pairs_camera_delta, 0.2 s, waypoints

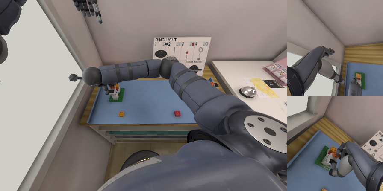R -204 -41 582, -1 59 81, 3 -81 59, 21, tips 17 22 106, 17 71 106, 7 44 74, -10 40 66, -22 39 60. L -198 -324 390, 0 60 80, 56 67 -50, 96, tips 15 12 123, 21 -106 124, 4 -106 125, -13 -107 122, -28 -104 102. Head -24 53. Camera 1429, 0 -60 -80

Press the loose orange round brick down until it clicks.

R: position x=+0 y=+5 z=+4 rotation rx=-0.7 ry=+0.4 rz=-0.4 grip=+1 thumb thumb_x=+0 thumb_y=-1 thumb_z=+0 index index_x=-1 index_y=+2 index_z=+3 middle middle_x=+0 middle_y=+0 middle_z=+0 ring ring_x=+0 ring_y=+0 ring_z=+0 little little_x=+0 little_y=+0 little_z=+0 | L: position x=-1 y=+0 z=+1 rotation rx=-0.1 ry=+0.0 rz=+0.0
